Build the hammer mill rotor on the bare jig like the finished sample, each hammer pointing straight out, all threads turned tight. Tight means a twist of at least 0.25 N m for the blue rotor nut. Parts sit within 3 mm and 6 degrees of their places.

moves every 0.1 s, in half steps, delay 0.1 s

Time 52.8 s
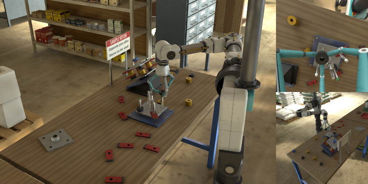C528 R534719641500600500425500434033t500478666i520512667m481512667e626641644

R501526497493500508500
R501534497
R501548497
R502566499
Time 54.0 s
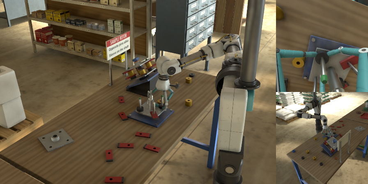C528 R534742641497600496425495434033t500478666i521512667m481512667e625643644

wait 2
Rt500505498i492494496m507495496
R502498499t500501500i499500500m501500500
R502496499t500499500i501500500m499500500
R502492499t500498500i501500500m498501500
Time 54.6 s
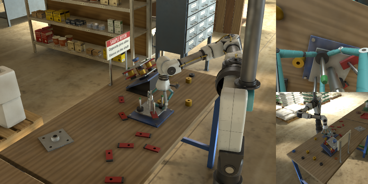C528 R534742641497600496425495434034t500477666i521513667m481513667e625643644

R501474497t500497500i502500500
R501450497t500497500i502501500m498501500
R501414497t500496500i504502500m495502500
R501384497t500497501i503502500
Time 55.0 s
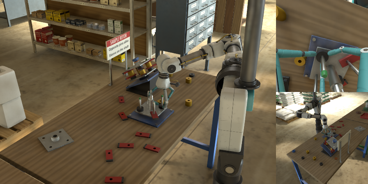C528 R534738641497600496425495434040t500473667i524514667m479514667e626643644

R502372504500496500500t500498501
R502380517499492498500t500499501m499500500
R502416539501484497500t500499500
R504460565503478496500
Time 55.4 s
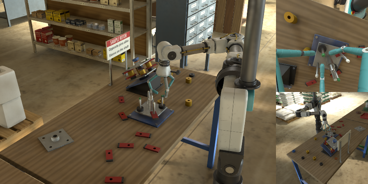C528 R534719643496600496427495432047t500471668i526515668m475515667e629641643

R505512589504472496500i499500500
R504552601504470496500
R504584592505470497500
R504596570505474497500
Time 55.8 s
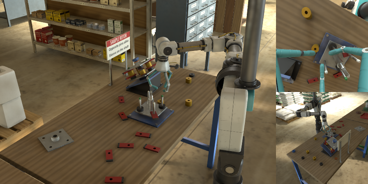C528 R534721656499600497438497422047t500470667i526515668m474515667e627641644

R506586542506482499500
R503566519504490500500
R503544505
R502528499
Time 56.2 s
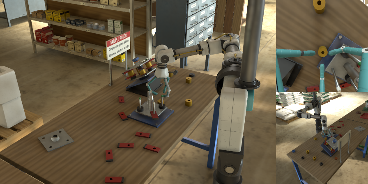C528 R535735664500600499446499416047t500470667i526515668m474515667e623642644

hold
R501506497
hold
hold
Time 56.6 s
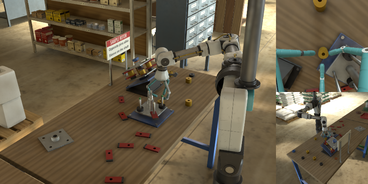C528 R535738664500600499446500416047t500470667i526515668m474515667e623643645

hold
R500514496
R499532494
R499552494
R500560496
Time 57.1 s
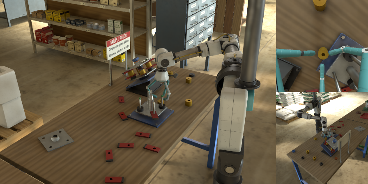C528 R535740664500600499446500416047t500470667i526515668m474515667e622643645

R499554498
R502544499
R501526497
hold
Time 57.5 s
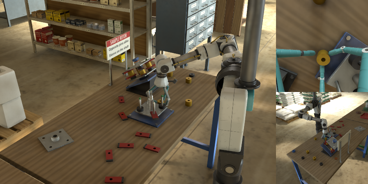C528 R535748664500600499446500416047t500470667i526515668m474515667e619644645

hold
hold
hold
Rt500505500i496497500m504497500
hold
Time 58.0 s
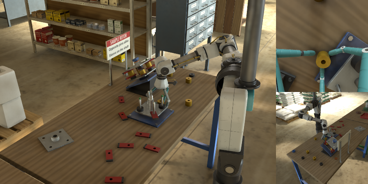C528 R535751664500600499446500416047t500470667i525515668m475515667e619645645

Rt500505500i496497500m504497500
Rt500505500i500500499m500499500
Rt500505500i500501500m500500499
Rt500505500i500501500m500501500
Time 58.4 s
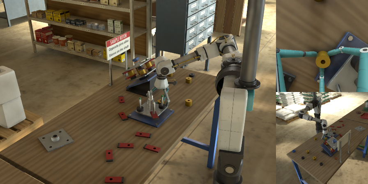C528 R534751664500600499446500416037t500478667i523513668m477512668e619645645

Rt500501500m501500500
Rt500505497i492495496m509495497
Rt500511493i484490492m516490492
Rt500516490i479488488m521488488
R501486497
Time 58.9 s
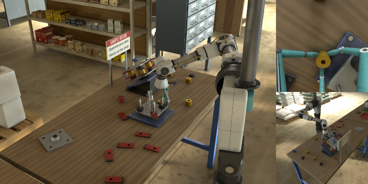C528 R535751664500600499446499416033t500481666i522512667m479512667e619645645

R501468497t500514492i481489489
R501436497
R500400496500498500500t500512494m521489488
R499368489500496500500
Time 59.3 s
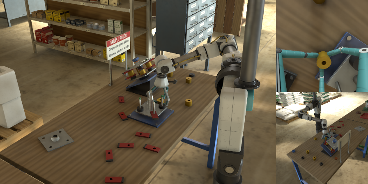C528 R535748664500600499446500416032t500483665i521512667m478512667e620644645

R497350481500494500500
R490344462500490500500
R484350441500484500500i480490488
R476370413499480498500
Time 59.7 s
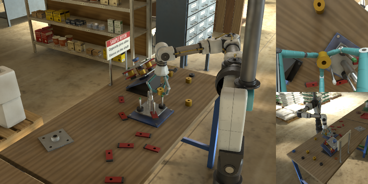C528 R534729662500600500448499415032t500482665i521512667m478512667e624642644

R467400387499478498500
R459432366499478498500
R456462352499478498500
R455494354500480500500e445494510
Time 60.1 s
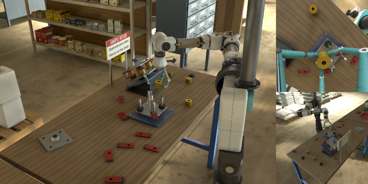C528 R529709646500600500458500409032t500483665i521512667m478512667e621640645

R463526369500482500500e446498509
R472546400t500511495i480491488m522490487e458500506
R484552437498492501500
R493544468
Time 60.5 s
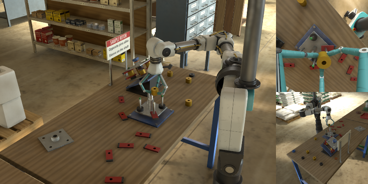C528 R523711625500600500468500405032t500483665i521512667m478512667e612640646

R500534487
R502522495
hold
hold
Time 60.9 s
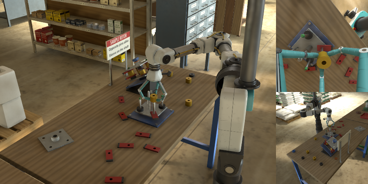C528 R522718622500600499469499405032t500482665i521512667m478512667e610641646

hold
hold
R503498501492500502500t500511496i479491488
R504504503484500504500
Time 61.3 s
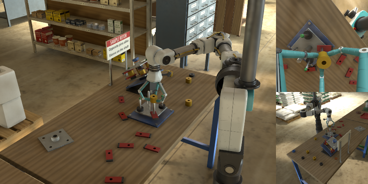C528 R522719622500600499469499405032t500482665i521512667m478512667e610641646

R506512504484500504500
R505522502
R504538498
R501556497
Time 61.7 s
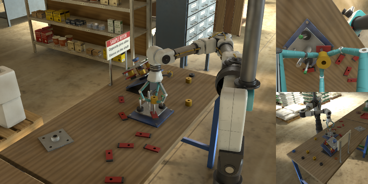C528 R522722622498600492469492405032t500482666i521512667m478512667e613641646

R501572497
R501578497
R503570496
R501554497i479491487m522491487
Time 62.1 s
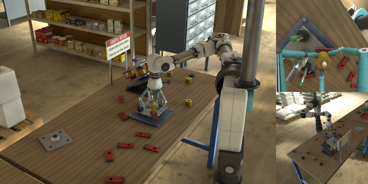C528 R522732622499600491469491405032t500482666i521512667m478512667e612643646

R501532497
R501514497
hold
hold
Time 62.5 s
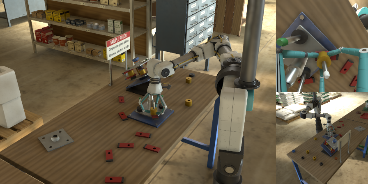C528 R522739622498600491469491405032t500483666i521513667m478512667e611645646

Rt500507497i483493491m518492490
Rt500502499i494498497m507497497
R501496497t500499500i500500501m500500501
R501492497t500499500i501501500m499500500
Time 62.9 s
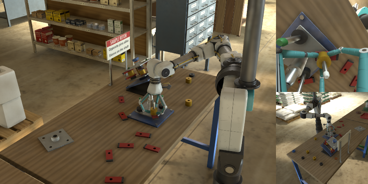C528 R522739622498600492469491405033t500482666i521513667m478513667e611645646

R501472497t500498500i502501500m499501500
R501444497t500498500i502501499m499501499
R501404497t500493500i505503503m496503504
R498378492t500489505i506503511m494504511
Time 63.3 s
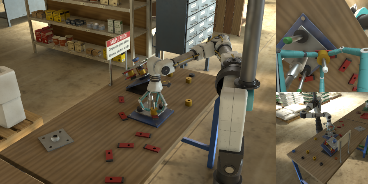C528 R522734622498600491469491405038t500479666i523514667m476514668e611644646

R486382473502496499500i504502506m496502506
R469406448502494499500t500495504i500500499m500500499e460476505
R446454415504490498500m502499495e420484505
R427494391504488498500
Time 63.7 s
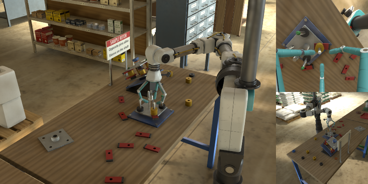C528 R519718618498600492471492405051t500469671i527516672m472516673e611641646

R418528373505484497500
R412548367506482499500
R412556363507480501500
R412560363505480502500e348522465
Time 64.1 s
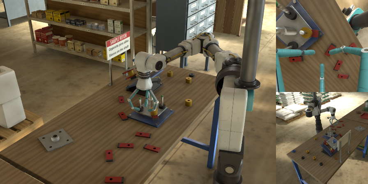C528 R507722599500600495479496402051t500468671i527516671m472516671e590641646

R414560362505480502500
R413560365505482502500
R418562369505484502500
R423562380503486501500
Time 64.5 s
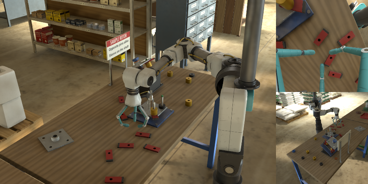C528 R494730580501600498489498401051t500468671i527516671m472516671e564645639

R441556406503490501500
R460548435
R479536463
R494528483
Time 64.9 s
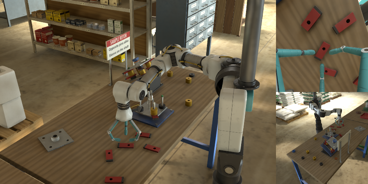C528 R483741563501600500495500400051t500468671i527516671m472516671e547651628

R499516494
hold
hold
hold
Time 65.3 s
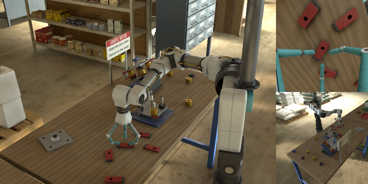C528 R483744562500600500495500400051t500468671i527516671m472516671e545653627

hold
R501514497e500502500
R498530496
R498542496
R500544496
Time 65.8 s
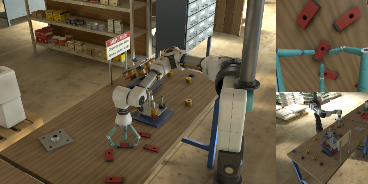C528 R483747562500600500495500400051t500468671i527516671m472516671e545654626

R502538499
R502530499
R501518497
Ri500500501
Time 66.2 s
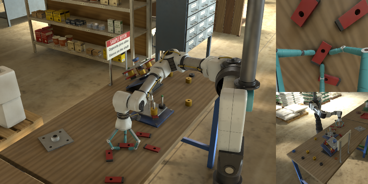C528 R483752562500600500495500400050t500469670i527516670m473516671e545657626

hold
Rt500499502m499500502
hold
Rt500499503i500500502
Rt500502498i497498498m502498498
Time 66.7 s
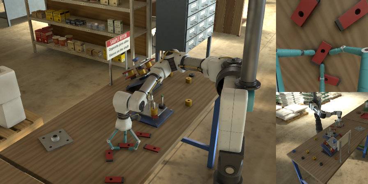C528 R482752562500600501495501400050t500469670i527516670m473516670e544657625

Rt500505497i495497497m504497497
hold
Rt500499500i496498500m503498500
Ri500500501m504497500
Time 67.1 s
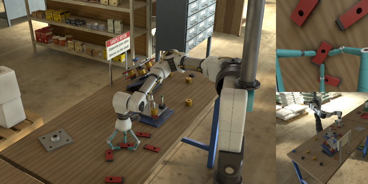C528 R482752562500600501495501400043t500472667i523514667m476514667e544657625

Ri501500500
Rm504497500
Rm504497500
Rt500502500i497498499m503498499
Rt500507497i490494496m507495496
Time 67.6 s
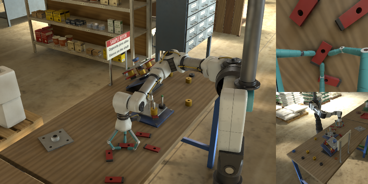C528 R482752562500600501495501400041t500471666i523514667m480512667e544657625

Rt500513495i485491493m512492493
Rt500513494m512491493
Rt500514495i491491495m510490494
Ri494490496m506490496
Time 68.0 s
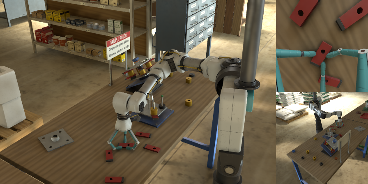C528 R482753562500600501495501400031t500472665i515513665m486512664e544657625

Rm505489497
R503496496i495489496m504489497
R503488496
R504478498
R504466504500502500500i496488495m503488496
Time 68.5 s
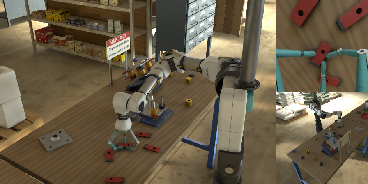C528 R482753562500600500495500400030t500472666i514512665m488512665e544657625

R512450528501508502500
R521438559500514500500
R531428592500524500500t500515493m501489496e578454557
R539420617500532500500
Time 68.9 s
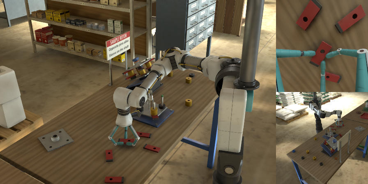C528 R484747566500600500492500400030t500471666i515511665m488511665e548654628

R543418629500544500500t500516493i497488496m501488497
R546420636500552500500
R549422637499560498500
R547422637500564500500i498488496m500488497e612464540
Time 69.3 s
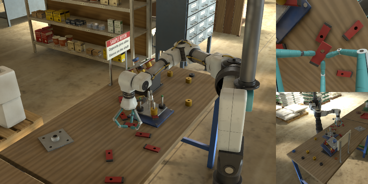C528 R490734586500600500471500404030t500471666i514511666m488511665e564647638

R548424639500568500500e606466532
R546424638500570500500e605470525
R548426639499572498500e595476519
R548426639499572498500e592480514
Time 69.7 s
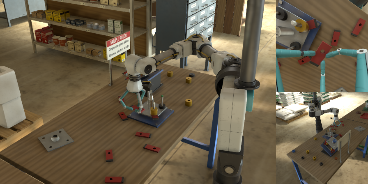C528 R497723608499600499439499421030t500471666i514511666m488511666e581641644

R549432641502570499500e579484509
R548438644502566499500
R550452647502560499500
R550468647500554500500
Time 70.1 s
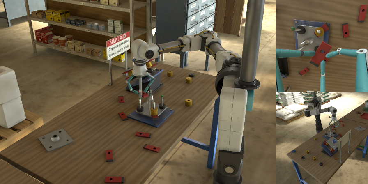C528 R504712631499600499414499450030t500471666i514511666m488511666e595638646

R545502629500544500500
R540534605502534499500
R525552568502522499500
R514552536
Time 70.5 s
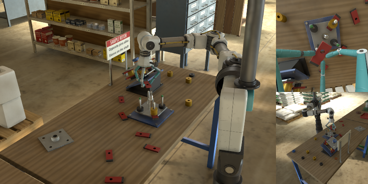C528 R511711653499600499403499474030t500471666i514511666m488511666e603639647

R506542512502506499500
R503528501
R501516497
hold
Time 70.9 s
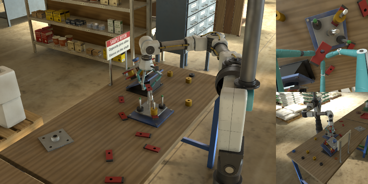C528 R512719658500600499402500480030t500471666i514511666m488511666e604641647

Rt500516492i499488496m499488497
R501496497
hold
hold
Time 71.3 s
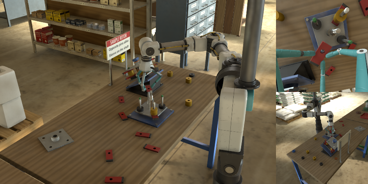C528 R512720658500600499402500480030t500471666i514511666m487511666e604641647

R500502496502496504500
R497508495504492504500
R499520494504492504500
R500530496
R500548496
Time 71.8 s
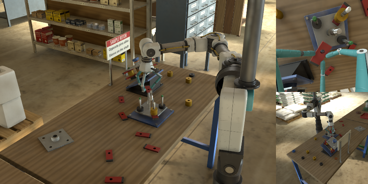C528 R512722658498600501403498477030t500471666i514511666m487511666e605642647

R501564497e491508500
R501578497
R501582497
R501572497
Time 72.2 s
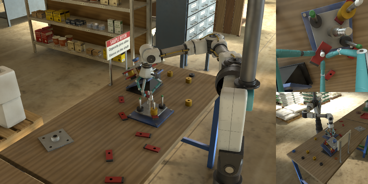C528 R511731657498600501403498476030t500471666i514511666m487511666e604643647

R503556496
R501532497
hold
hold
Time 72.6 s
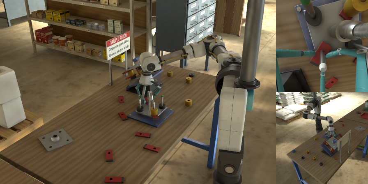C528 R511742657498600501403498476030t500471666i514511666m487511666e602645647

hold
hold
Rt500509496i499495498m501495498
R504496498t500501500i499500500m500500501
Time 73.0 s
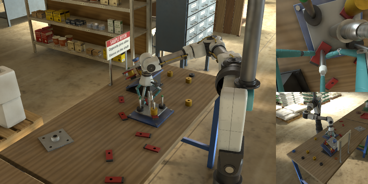C528 R511742657498600501403498476030t500471666i515511666m487511666e602646647

R504494498t500499503i501500500m499500500
R504490498t500498506i502500500m498500500
R503472496t500498508i503500500m497501500
R503446496t500498509i503501500m497501500
